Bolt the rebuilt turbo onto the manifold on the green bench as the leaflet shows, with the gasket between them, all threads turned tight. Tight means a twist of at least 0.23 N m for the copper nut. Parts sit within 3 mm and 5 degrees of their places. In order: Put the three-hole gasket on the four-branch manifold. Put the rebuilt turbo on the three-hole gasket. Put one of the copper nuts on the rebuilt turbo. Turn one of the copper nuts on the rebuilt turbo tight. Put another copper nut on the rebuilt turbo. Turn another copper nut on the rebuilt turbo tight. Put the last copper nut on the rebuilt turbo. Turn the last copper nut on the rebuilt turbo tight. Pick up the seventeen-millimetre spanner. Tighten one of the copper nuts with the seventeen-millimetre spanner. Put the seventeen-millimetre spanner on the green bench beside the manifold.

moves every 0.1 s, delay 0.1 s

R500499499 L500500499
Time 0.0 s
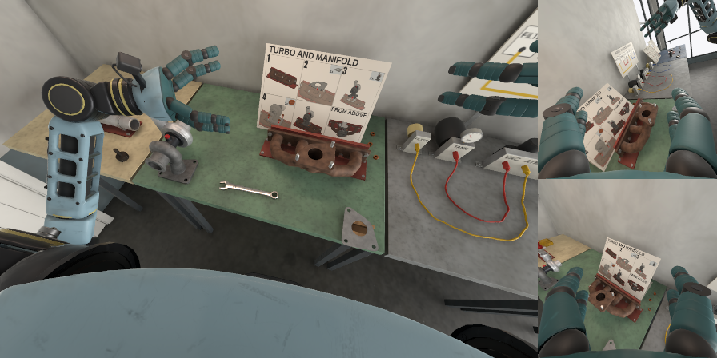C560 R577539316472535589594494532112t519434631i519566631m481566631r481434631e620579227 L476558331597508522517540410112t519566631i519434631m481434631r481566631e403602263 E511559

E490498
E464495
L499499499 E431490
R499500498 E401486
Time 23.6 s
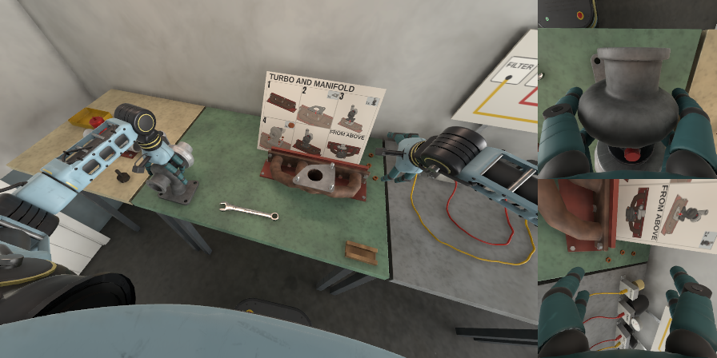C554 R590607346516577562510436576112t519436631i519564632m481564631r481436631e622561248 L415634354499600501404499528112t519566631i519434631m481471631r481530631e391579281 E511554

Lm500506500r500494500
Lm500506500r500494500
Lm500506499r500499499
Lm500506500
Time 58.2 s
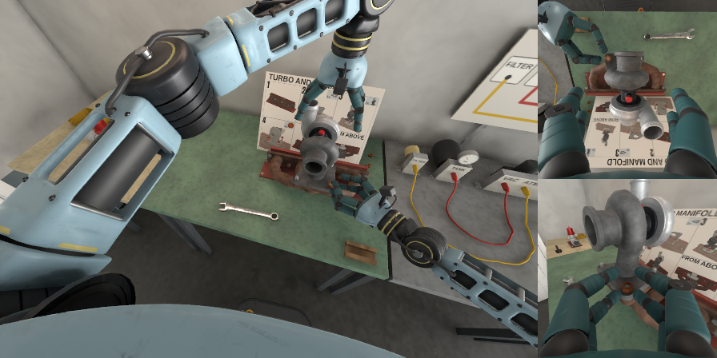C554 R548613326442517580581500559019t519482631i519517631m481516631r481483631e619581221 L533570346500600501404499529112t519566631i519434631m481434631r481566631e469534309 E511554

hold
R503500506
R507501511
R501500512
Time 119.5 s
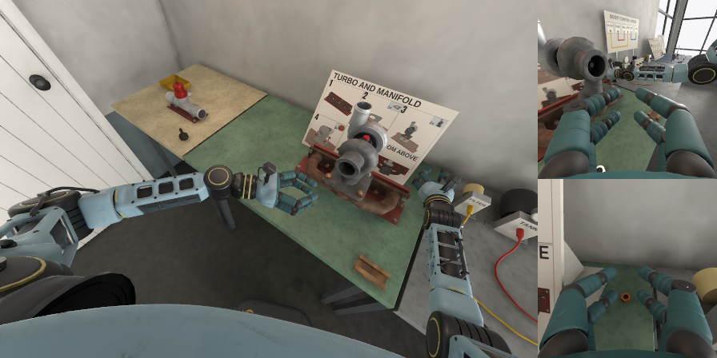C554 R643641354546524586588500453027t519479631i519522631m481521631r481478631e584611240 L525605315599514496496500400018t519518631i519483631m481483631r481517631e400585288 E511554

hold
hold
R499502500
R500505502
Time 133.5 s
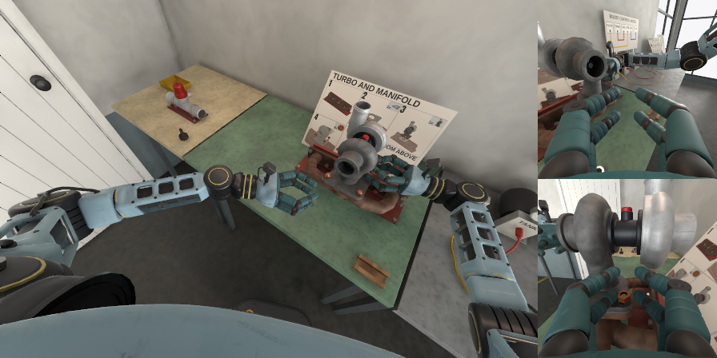C554 R576613343413505549549500587018t519483632i519517631m481517631r481479632e597602246 L525605315599514496496500400018t519518631i519483631m481483631r481517631e401585288 E511554

R490500479r500505498
R498499481r500502499
R505498489
R509499493r500499501
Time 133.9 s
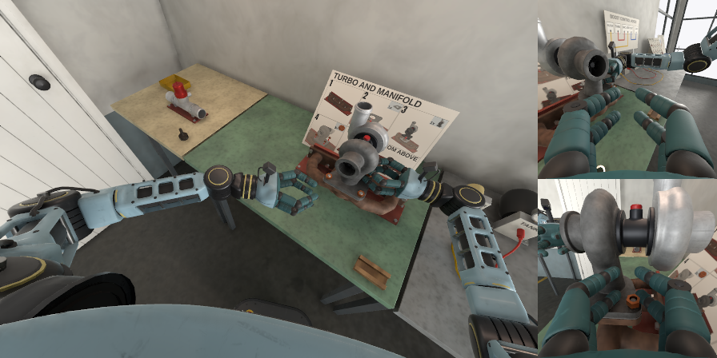C554 R573613339413505549549500587018t519483632i519517631m481523632r481483630e597604239 L525605315599514496496500400018t519518631i519483631m481483631r481517631e400585288 E511554

R508499491m500492498
R505499488m500491498
R506499487m500489497
R510499490m500487497
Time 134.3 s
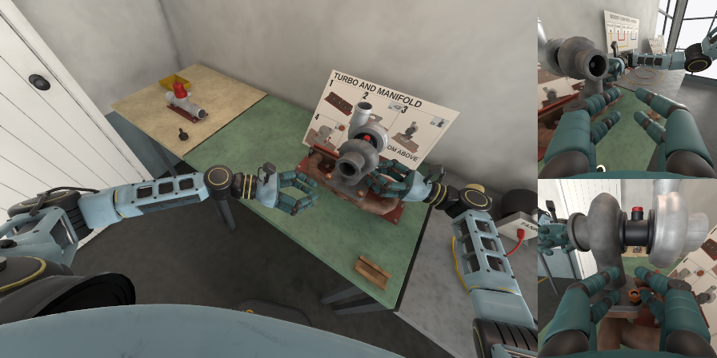C554 R576613336413505549549500587018t519483632i519517631m481526633r481482631e598604236 L525605315599514496496500400018t519518631i519483631m481483631r481517631e400585287 E511554

R513499501m500484496
R515499516m500484495
R510499522m500491497
R499500516m500502501
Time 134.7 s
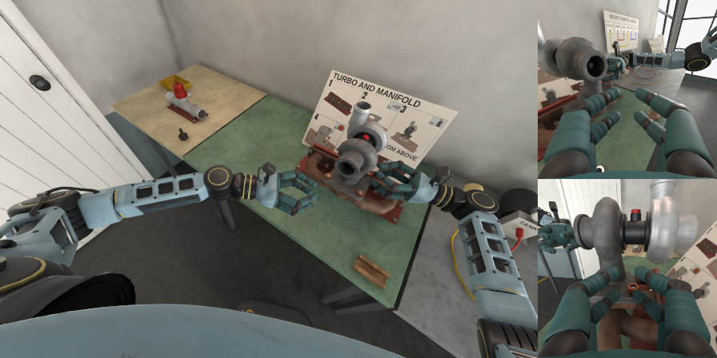C554 R580613338413505549549500587018t519483632i519517631m481511629r481482631e599602243 L525604315599514496496500400018t519518631i519483631m481483631r481517631e400585288 E511554

R489500507m500506502
R483499502m500506502
R482499506m500504501r500502500
R486499512
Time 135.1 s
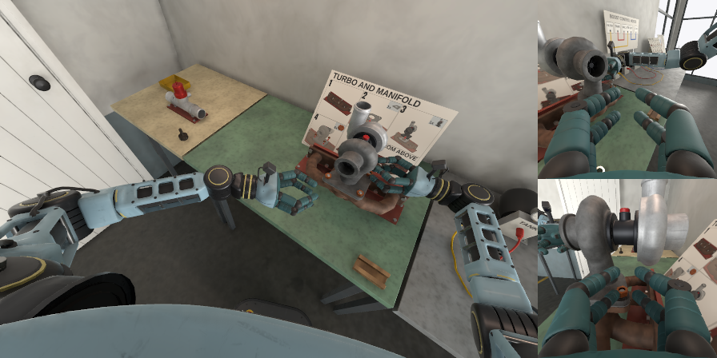C554 R578613341413505549549500587018t519483632i519517631m481516631r481481632e597603244 L525604315599514496496500400018t519518631i519483631m481483631r481517631e400585288 E511554

R488499506r500504499
R487500489e501505483
R490500478r500506498
R497499481r500502499
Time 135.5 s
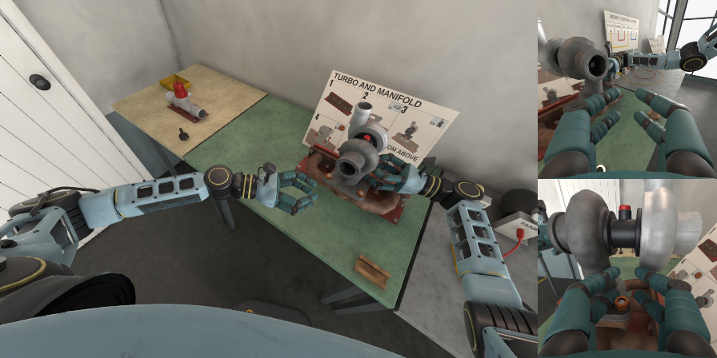C554 R574613341413505549549500587018t519483632i519517631m481517631r481483631e597604240 L525605315599514496496500400018t519518631i519483631m481483631r481517631e401585287 E511554

R505498489
R509499493r500499501
R508499491m500493498
R505499488m500491498
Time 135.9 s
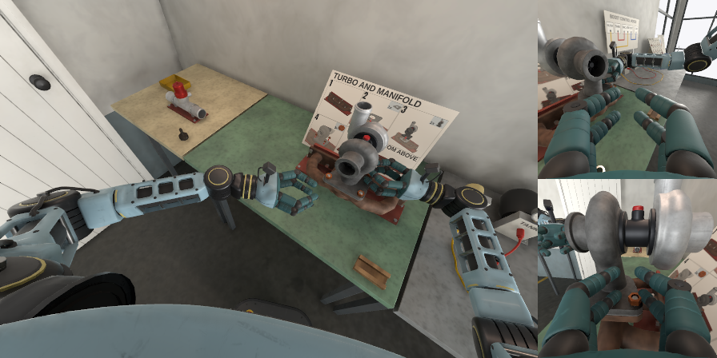C554 R575613338413505549549500587018t519483631i519517631m481524633r481483631e598604238 L525605315599514496496500400018t519518631i519483631m481483631r481517631e400585287 E511554

R506499487m500489497
R510499490m500487496
R514499501m500484495
R516500516m500484495
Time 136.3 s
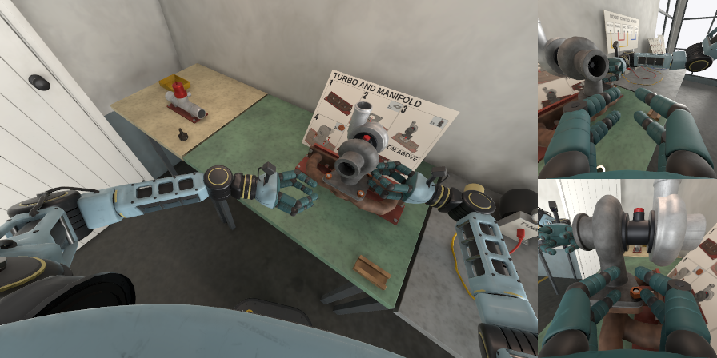C554 R577613335413505549549500587018t519483632i519517631m481522632r481483632e599603237 L525605315599514496496500400018t519518631i519483631m481483631r481517631e400585287 E511554

R510499523m500493498
R498500516m500502501
R488500507m500506503
R483499502
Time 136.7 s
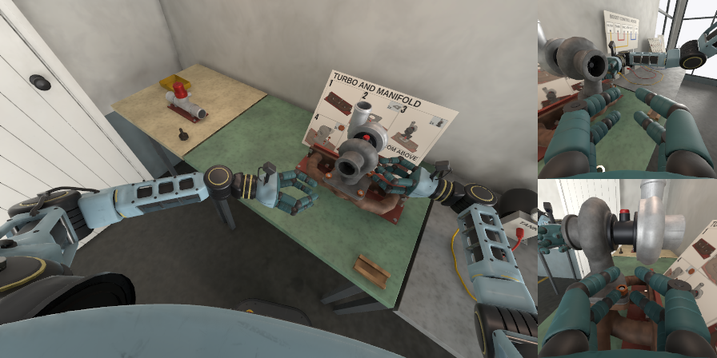C554 R580613341413505549549500587018t519483632i519517631m481513629r481482632e599602243 L525605315599514496496500400018t519518631i519483631m481483631r481517631e400585288 E511554

R482499506r500501499
R485499512m500502500
R487499506r500503499
R487500489r500505499
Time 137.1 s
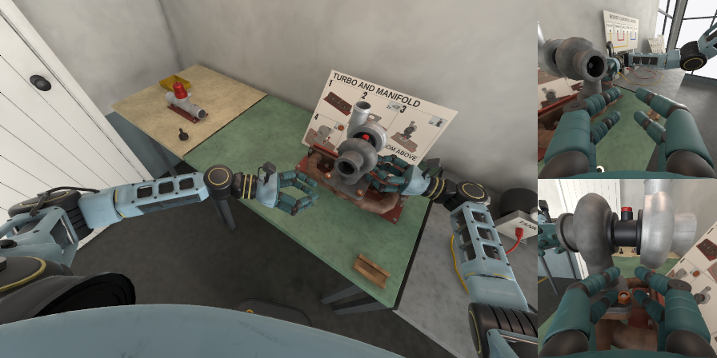C554 R576613343413505549549500587018t519483632i519517631m481517631r481479632e597602246 L525605315599514496496500400018t519518631i519483631m481483631r481517631e401585288 E511554

R490499478r500506499
R498499481r500502500
R505498489
R509499493m500494499r500499500
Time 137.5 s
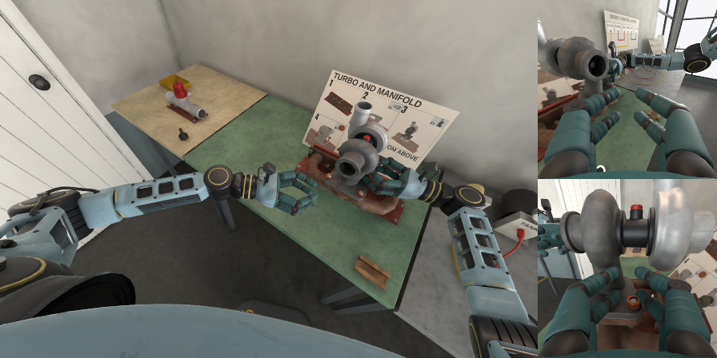C554 R573613339413505549549500587018t519483631i519517631m481523632r481484631e597604239 L525604315599514496496500400018t519518631i519483631m481483631r481517631e400585288 E511554

R508499491m500492498
R505500488m500491498
R506500488m500489497
R510499490m500486496
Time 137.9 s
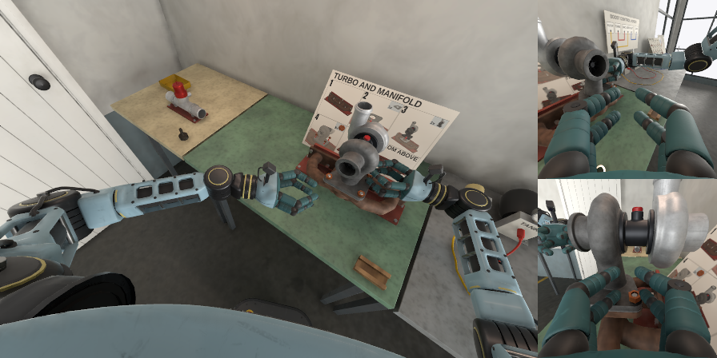C554 R576613336413505549549500587018t519483631i519517631m481526633r481483631e598604236 L525605315599514496496500400018t519518631i519483631m481483631r481517631e400585287 E511554

R512498496m500484496
R512498504m500484495
R509498508m500491497
R505498507m500502501
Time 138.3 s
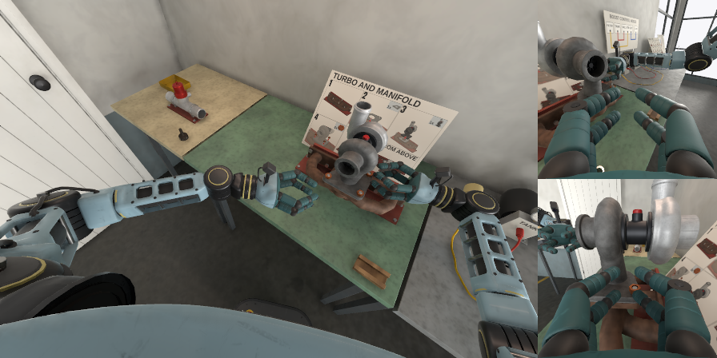C554 R580613336413505549549500587018t519483631i519517631m481511629r481483631e599603240 L525604315599514496496500400018t519518631i519483631m481483631r481517631e400585288 E511554

Rm500506502
Rm500507502
hold
hold
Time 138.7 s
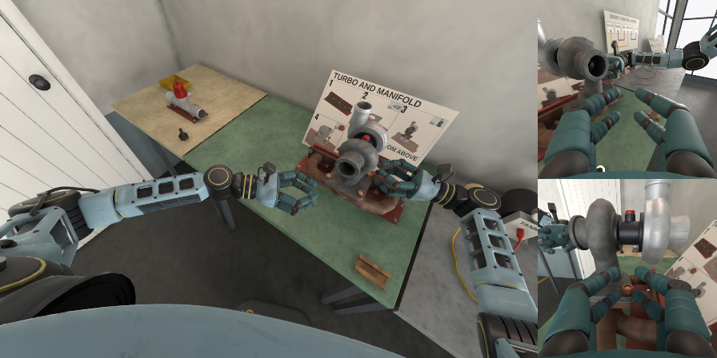C554 R581613337413505549549500587018t519483631i519517631m481516630r481483631e599602240 L525605315599514496496500400018t519518631i519483631m481483631r481517631e400585288 E511554

R502500507
R503501514
R497501513
R489501506
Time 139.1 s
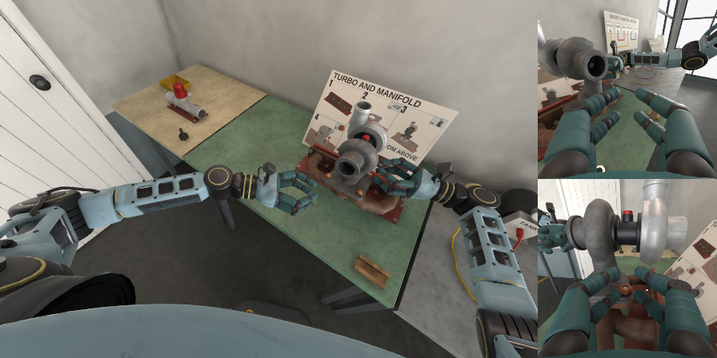C554 R581613340413505549549500587018t519483632i519517631m481517631r481483631e599601244 L525605315599514496496500400018t519518631i519483631m481483631r481517631e400585288 E511554

R483500501
R481499503
R483499509
R487499512
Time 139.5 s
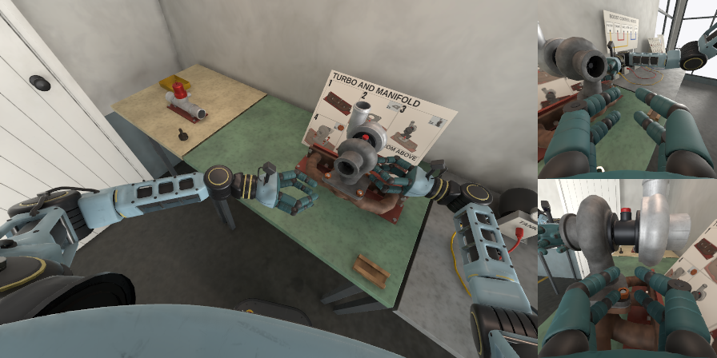C554 R577613342413505549549500587018t519483632i519517631m481517631r481481631e597603245 L525604315599514496496500400018t519518631i519483631m481483631r481517631e400585289 E511554

R488499498r500504500e500502494
R488499482e503506477
R494499478r500505500
R501499485r500501500
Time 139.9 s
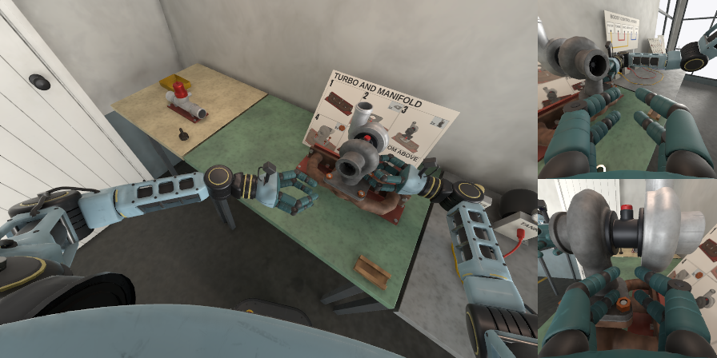C554 R573613340413505549549500587018t519483632i519517631m481517631r481483631e598604239 L525605315599514496496500400018t519518631i519483631m481483631r481517631e400585287 E511554

R507499492
R509500493m500493499
R507499490m500491498
R505499487m500490498
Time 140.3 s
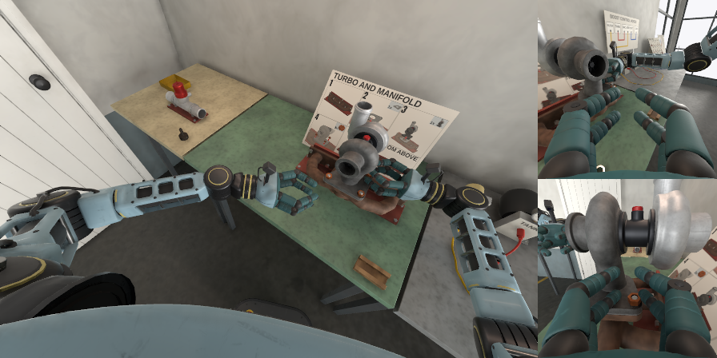C554 R575613338413505549549500587018t519483632i519517631m481524633r481483631e598604238 L525604315599514496496500400018t519518631i519483631m481483631r481517631e400585287 E511554

R507499488m500488497
R512499494m500485496
R515499508m500483495
R514499521m500486496
